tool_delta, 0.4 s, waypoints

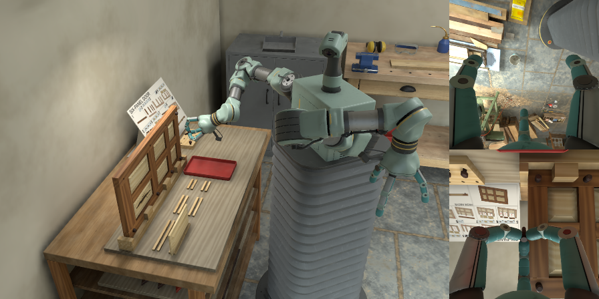R -191 994 1724, -81 54 23, -49 -42 -77, 10, tips 0 -13 132, 11 6 131, -12 6 131. L 426 729 908, 0 100 0, -35 0 94, 142, tips 0 82 147, 71 -41 147, -71 -41 147. Base. Camera 2012, -1 53 85, 100 3 0

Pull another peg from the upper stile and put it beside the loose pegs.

R484370551529550500490t500506496i493496495m507496495 L500500500 B500500500
